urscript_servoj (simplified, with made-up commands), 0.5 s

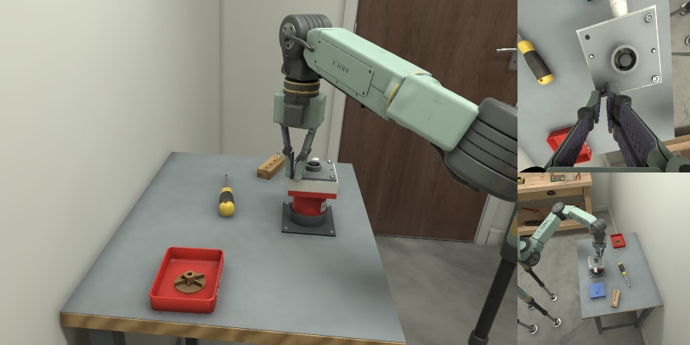R joints -44 105 74 106 71 101 50, 671 -88 138, 0 0 -100, -90 43 0, 8. Torso joints 584. Base. Camera 820 630 473, -10 -90 -43, -100 9 4
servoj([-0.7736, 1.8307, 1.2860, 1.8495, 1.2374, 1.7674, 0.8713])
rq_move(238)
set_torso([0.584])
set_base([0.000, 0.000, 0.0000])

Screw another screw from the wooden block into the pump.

servoj([-0.7480, 1.8232, 1.2862, 1.8320, 1.2508, 1.7734, 2.0642])
rq_move(243)
set_base([0.000, 0.000, 0.0002])
